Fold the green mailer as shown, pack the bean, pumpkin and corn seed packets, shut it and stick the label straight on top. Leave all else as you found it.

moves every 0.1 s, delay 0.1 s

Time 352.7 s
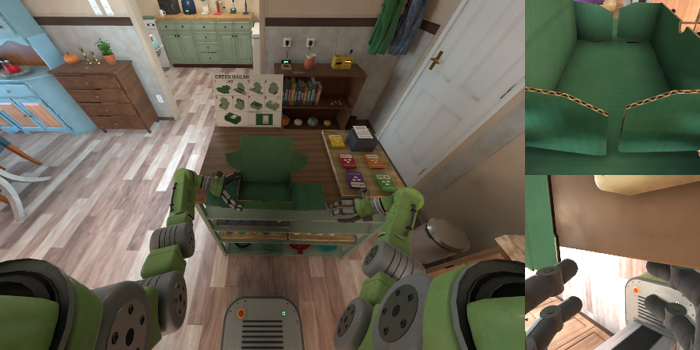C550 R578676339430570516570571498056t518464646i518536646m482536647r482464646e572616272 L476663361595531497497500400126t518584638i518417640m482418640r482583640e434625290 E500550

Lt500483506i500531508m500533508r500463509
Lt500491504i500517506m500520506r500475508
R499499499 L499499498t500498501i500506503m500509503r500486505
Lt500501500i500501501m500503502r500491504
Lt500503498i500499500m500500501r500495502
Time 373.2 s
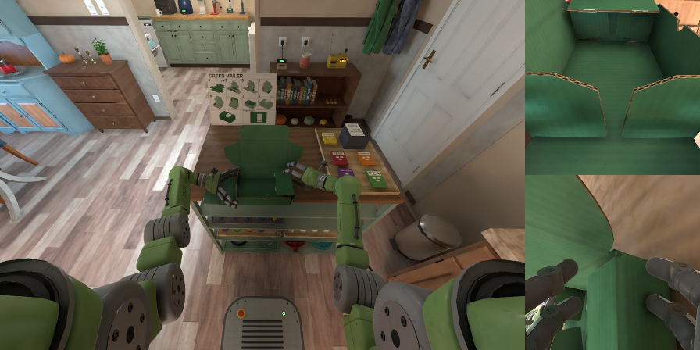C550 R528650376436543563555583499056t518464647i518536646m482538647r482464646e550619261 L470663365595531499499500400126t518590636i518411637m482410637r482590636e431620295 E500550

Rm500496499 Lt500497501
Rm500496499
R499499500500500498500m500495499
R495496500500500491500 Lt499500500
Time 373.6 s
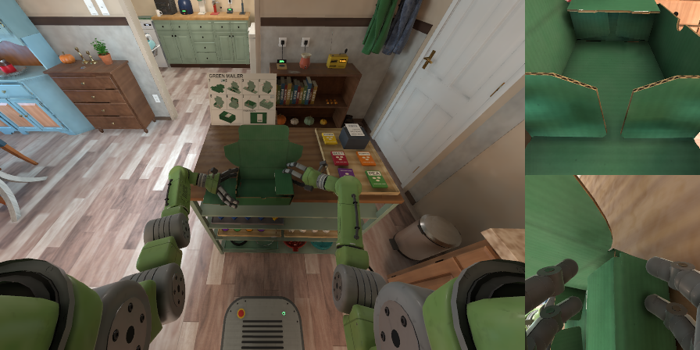C550 R528650376436543563555583500056t518464647i518536646m482536646r482464646e551619261 L470663365595531499499500400126t518589636i518410636m482410637r482590636e431620295 E500550

R492494500500499484500 Lt500497502i500508504m500507504r500494504
R490495500500499481500e494498500 Lt500492504i500516507m500515507r500486507
R490498500500500480500m500497500e494501501 Lt501487506i500521509m500522509r500479509e500501500
R491503500500500480500 Lt501490505i500515507m500514506r500486506
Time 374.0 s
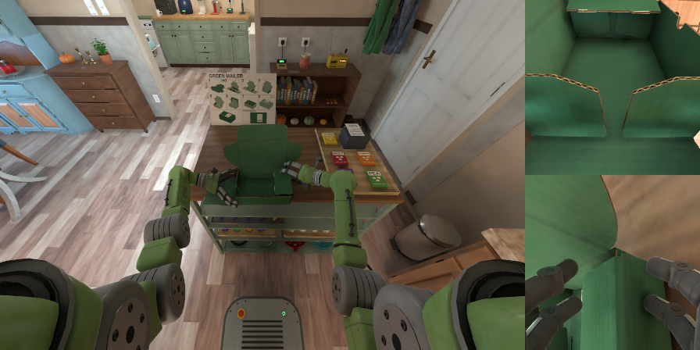C550 R526649376444554563570572500056t518464647i518536646m482536646r482464646e549617260 L470663365595531499499500400126t518588637i518414638m482416640r482585639e431620295 E500550

R492505499500500480500 Lt500497503i500504503m500506503r500494503
R493508499500500480500 Lt500501501i500497500m500501501r500499501
R493508499501500480500 Lt500502499i500495498m500499500r500501500
R493509499501500480500m500497500 Lt500503498i500495497m500497499r500503499
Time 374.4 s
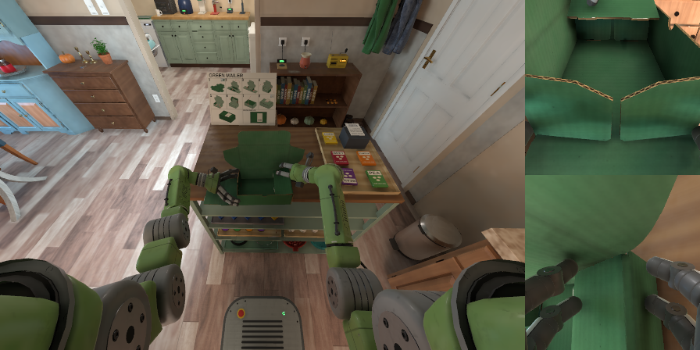C550 R524651376461568563587549500056t518464647i518536646m482536646r482464646e546616260 L470662365595531499500500400126t518584640i518420642m482422643r482580642e431620295 E500550

R494509498500500482500 L502499499t500503498i500496498m500497498r500503498
R496505499500500489500 L505499499i500498499m500496498r500504498
R499502499 L508499499t500501499i500499499m500496497
L509499499500499500500m500496498r500502499
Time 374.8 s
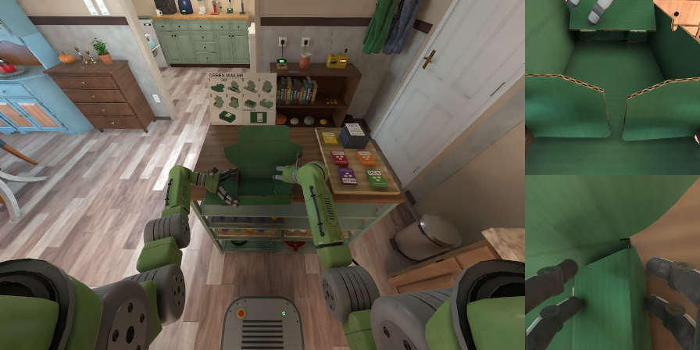C550 R522654376478575563596528501056t518464647i518536646m482535646r482464646e544616260 L471662366595531499499500400126t518588637i518413639m482418641r482584640e432620295 E500550

L509499499i500499499
Rm500497500 Lt500499501i500499500
L503499499m500499500
Lr500499500
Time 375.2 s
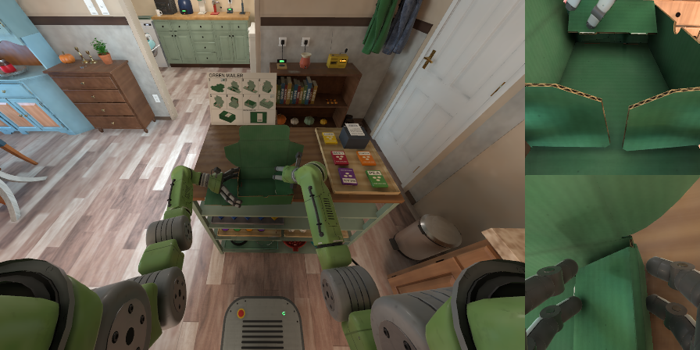C550 R522654376479575563596527501056t518464647i518536646m482537647r482464646e544616260 L474662366595531500500500400126t518590636i518411636m482415639r482587638e433621294 E500550

Rm500496500 Lm500499500
Lt500495502i500510505m500507503r500492504
Lt500491505i500516508m500514506r500485507
Lr500485507
Rm500495500 Lt500493504i500512506m500511505r500485507
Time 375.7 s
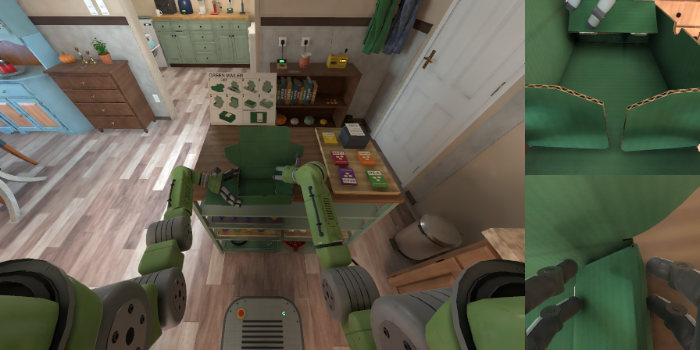C550 R522654376479575563596527501056t518464647i518536646m482537647r482464646e544616260 L474662365595531500500500400126t518587638i518414639m482418641r482585639e433621293 E500550

Lt500495502m500512504r500483506
Rm500494500 Lt500494502i500508503m500514505r500481507
Li500510504m500515505r500479507
Lt500494503i500511504m500517506r500478508
Rm500493499 Lt500493503i500512505m500519506r500476508
Lt500492504i500513505m500521507r500474509
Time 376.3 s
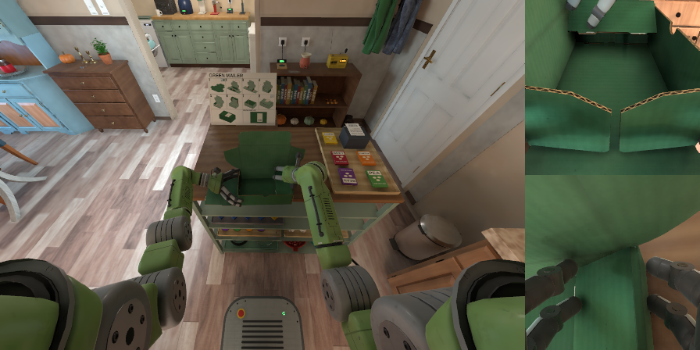C550 R522654376479575563596527501056t518464647i518536646m482537647r482464646e544616260 L474662365595531500500500400126t518583640i518420641m482420642r482583640e433621294 E500550

Lt500491504i500514505m500522507r500472509
Lt500490504i500515506m500524507r500470509
Rm500493499 Li500516506m500526507r500468509
Lt500489504i500517506m500528507r500466509
Lt500488505i500518507m500529508r500464510
R500501499500500500500t500504500i500496500m500497500 Lt500487505i500520507m500531508r500462510
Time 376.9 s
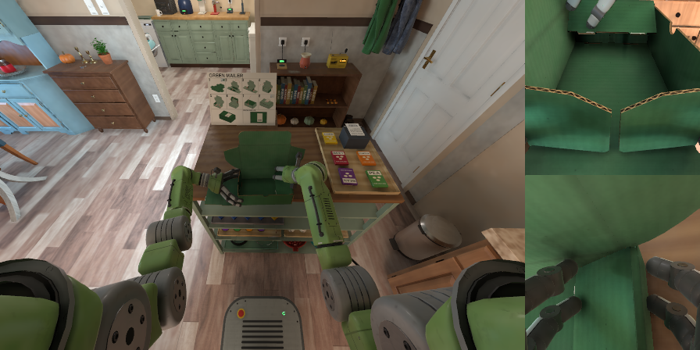C550 R522654376479575563596527501056t518464647i518536646m482537647r482464646e544616260 L474662365595531500500500400126t518582640i518421641m482421642r482582640e433621294 E500550

R501504499500500496500t500505500i500495500m500499500 Lt500486505i500521507m500533508r500460510
R502508498500499493500t500505500 Li500522507m500535508r500459509
R502510498500499491500t500505500i500495500m500499500 Lt500485505i500523507m500537508r500457509
R503509498500499490500t500505500i500495500m500500499 Lt500484505i500525507m500539508r500455509
